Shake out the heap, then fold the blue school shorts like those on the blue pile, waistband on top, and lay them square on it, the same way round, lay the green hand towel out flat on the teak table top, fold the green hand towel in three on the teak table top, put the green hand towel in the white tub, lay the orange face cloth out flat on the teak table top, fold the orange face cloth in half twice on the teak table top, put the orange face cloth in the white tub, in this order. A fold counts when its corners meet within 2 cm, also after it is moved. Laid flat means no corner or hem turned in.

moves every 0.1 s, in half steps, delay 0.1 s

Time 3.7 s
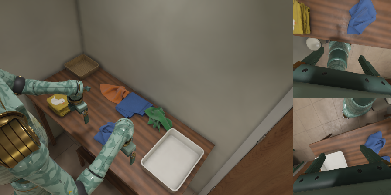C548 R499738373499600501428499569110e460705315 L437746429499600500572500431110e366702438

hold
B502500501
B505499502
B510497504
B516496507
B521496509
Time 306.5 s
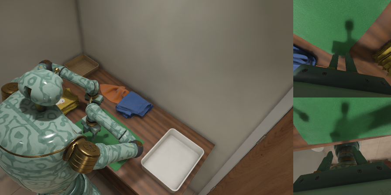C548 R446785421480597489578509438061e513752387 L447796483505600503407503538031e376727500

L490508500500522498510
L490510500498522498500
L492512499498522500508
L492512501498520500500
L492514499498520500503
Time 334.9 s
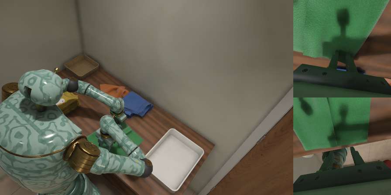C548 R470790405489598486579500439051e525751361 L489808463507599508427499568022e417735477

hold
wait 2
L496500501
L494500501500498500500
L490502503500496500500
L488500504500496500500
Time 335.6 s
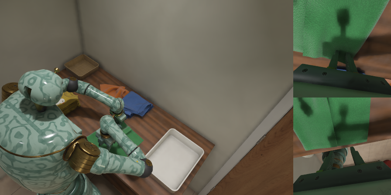C548 R470790405489598486579500439051e525751361 L488808464506599508426499567022e416735478

L486500504500494498500
L485502506500494498500
L483502507500492500500
L481502509500492500500
L481500509500492500500
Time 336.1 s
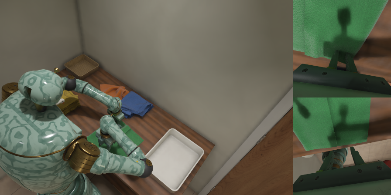C548 R470790405489598486579500439051e525751361 L484808465507599509422500562022e412735481

L483502507500492500500
L483502507498492500500
L485502506498494500500
L486502504500496500500
L488502504500496500500
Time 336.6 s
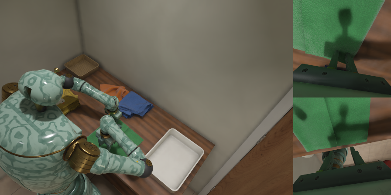C548 R470790405489598486579500439051e525751361 L480808467507599509418501558022e409735484

hold
hold
hold
R510502500 L498490500
R522506499502500498497 L496480501500500502500
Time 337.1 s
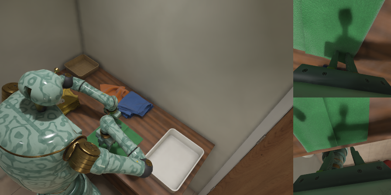C548 R471790405489598486579500439051e525751361 L479808467507599508418501557022e408735485

R528508498504500497500 L498474500498500502500
R530508499504500497500 L499472496498502502500
R533508503503502495500 L497476494498502502500
R535510507503502495500 L495484493498502502500
R540512510503500495500 L491488483496502503500
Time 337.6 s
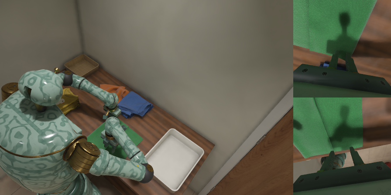C548 R480793406492599489578500438048e526750354 L478802467505600507418500558022e408732486

R540512512505500495500 L490490471496502503500
R541512514505500495500e495508479 L484492462498502502500
R543512516505500495500e493510483 L481492454498502502500
R541514518505500495500 L478494451497502505500
R539516520505500495500 L478496449497502505500
